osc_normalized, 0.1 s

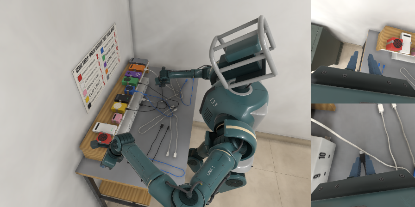R 462 -510 36, 19 -48 -86, -92 -38 1, 15. L 534 322 279, 52 0 -86, 0 -100 0, 30. Base. Camera 217 692 1060, 17 -69 -71, -97 -23 -1

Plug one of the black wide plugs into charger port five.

[-0.053, 0.066, 0.108, 0.011, 0.005, 0.072, 1.00, 0.000, 0.000, 0.000, 0.000, 0.000, 0.000, 0.46, 0.000, 0.000, 0.000]
